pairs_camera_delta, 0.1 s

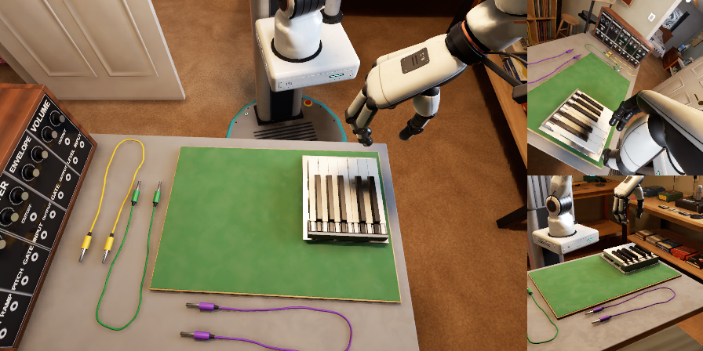R 246 -84 606, 16 48 86, -98 0 19, 50, tips 21 31 176, 34 102 178, 9 103 178, -14 57 94, -30 56 84. Camera 1545, -3 -48 -88

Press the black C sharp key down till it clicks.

done
